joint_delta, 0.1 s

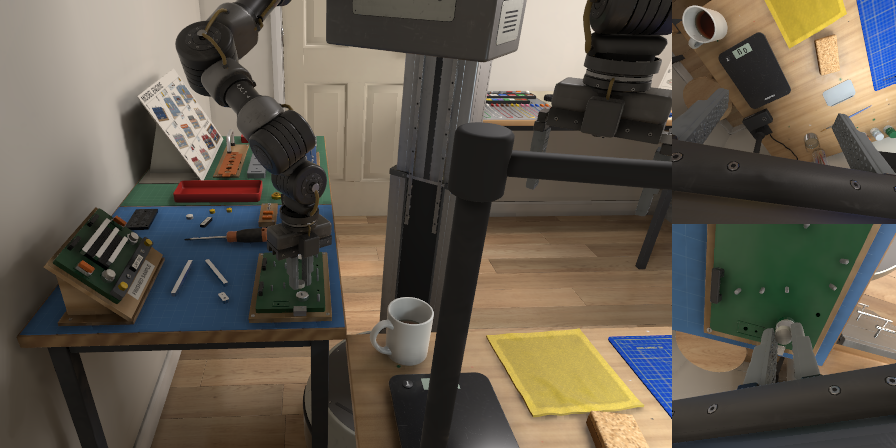R joints 62 0 -108 76 -66 -24 97, 413 -20 62, 0 -1 -100, -93 36 -1, 16. L joints -42 132 17 127 -46 6 152, 398 413 362, 0 0 -100, 0 100 0, 110. Torso joints 926. Camera 998 479 590, -72 -51 -47, -59 81 2

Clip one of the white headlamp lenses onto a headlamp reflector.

R493490493478513502489484 L499501501500500500501500
